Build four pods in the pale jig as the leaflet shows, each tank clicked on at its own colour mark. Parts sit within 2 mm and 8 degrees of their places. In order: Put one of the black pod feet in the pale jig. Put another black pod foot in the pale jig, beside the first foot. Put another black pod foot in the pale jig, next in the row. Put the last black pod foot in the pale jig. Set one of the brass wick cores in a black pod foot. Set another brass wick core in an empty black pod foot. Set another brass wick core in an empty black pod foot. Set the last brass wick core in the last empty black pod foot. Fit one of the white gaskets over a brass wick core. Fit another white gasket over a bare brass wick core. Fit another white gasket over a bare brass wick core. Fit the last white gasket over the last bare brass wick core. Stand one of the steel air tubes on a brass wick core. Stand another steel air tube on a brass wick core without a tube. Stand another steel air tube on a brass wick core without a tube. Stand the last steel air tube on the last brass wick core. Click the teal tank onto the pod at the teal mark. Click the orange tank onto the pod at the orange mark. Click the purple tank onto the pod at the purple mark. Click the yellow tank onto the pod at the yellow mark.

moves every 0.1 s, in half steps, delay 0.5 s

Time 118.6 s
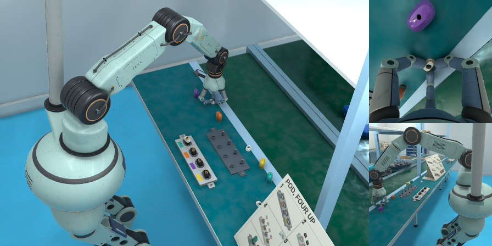C544 R537841637500600500591500542021t500481632i516509632m484509632e493718591

R485446448500502500500
R480454426
R476470407499502502500
R472484397499502502500
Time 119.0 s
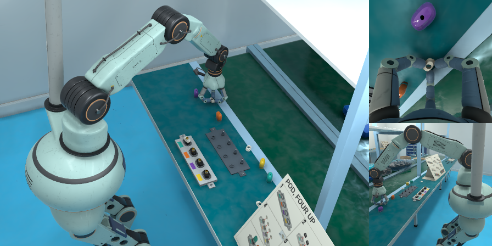C544 R537838636500600500591500542021t500480632i516509632m484509632e492716590

R471494391499504502500
R472498394
R470500392499502502500
R470502392499504502500
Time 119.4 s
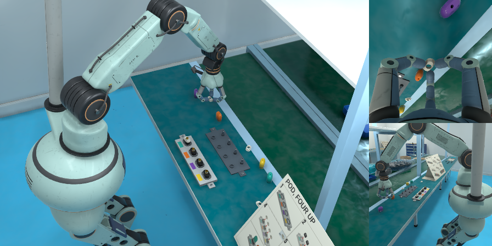C544 R533827623501600500591499541021t500480632i516509632m484509632e490702583

R472500394
R472500394
R470500395499502502500
R472502399t500501500
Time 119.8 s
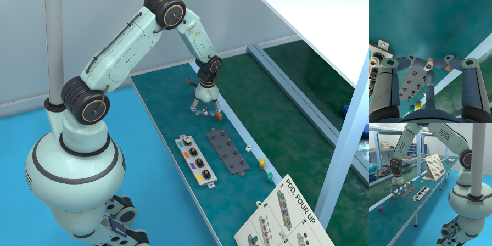C544 R527826600500600500592500540021t500480632i516509632m484509632e489691572

R477508416498504499500
R482512435
R489514459
R495512478
